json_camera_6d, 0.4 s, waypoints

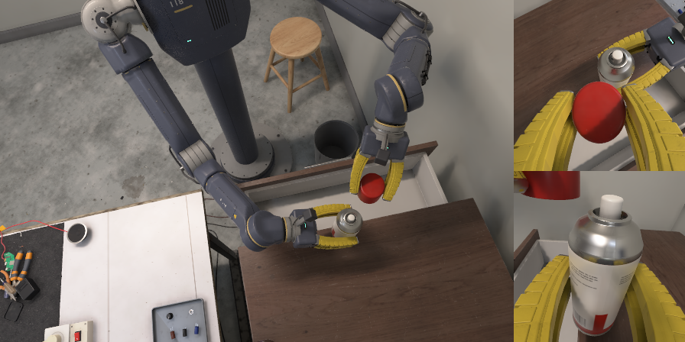R 244 143 847, 99 -4 13, 9 92 -39, 63. L 271 49 774, -7 87 48, -96 -19 21, 55. Camera 1118, -12 -38 -92
{"right": {"position": [0.244, 0.143, 0.847], "rotation": [0.108, -0.396, -0.912, 0.085, 0.917, -0.389], "gripper": 0.063}, "left": {"position": [0.271, 0.049, 0.774], "rotation": [-0.271, 0.451, -0.850, -0.960, -0.191, 0.205], "gripper": 0.055}}

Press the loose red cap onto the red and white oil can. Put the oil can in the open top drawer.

{"right": {"position": [0.244, 0.143, 0.846], "rotation": [0.108, -0.396, -0.912, 0.085, 0.917, -0.389], "gripper": 0.053}, "left": {"position": [0.222, 0.088, 0.734], "rotation": [-0.318, 0.440, -0.840, -0.942, -0.249, 0.226], "gripper": 0.046}}
